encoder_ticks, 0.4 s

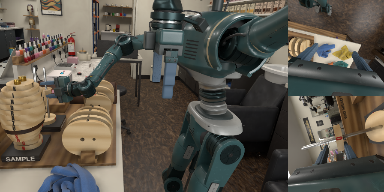R joints 80 12 -121 65 3 -72 34, 705 -161 1006, 93 -34 -15, -14 6 -99, 48. L joints 10 114 8 130 -61 88 -141, 292 335 1191, 0 0 -100, 0 100 0, 110. Torso joints 496. Base. Camera 399 786 1324, -14 -93 -34, -99 13 6
2953,2188,670,2785,2081,1228,2435,48,2158,3342,2137,3529,1358,3050,446,110,496,0,0,2048

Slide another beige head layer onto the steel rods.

2913,2173,724,2668,2322,1426,2258,48,2158,3342,2138,3528,1358,3050,446,110,496,0,0,2048
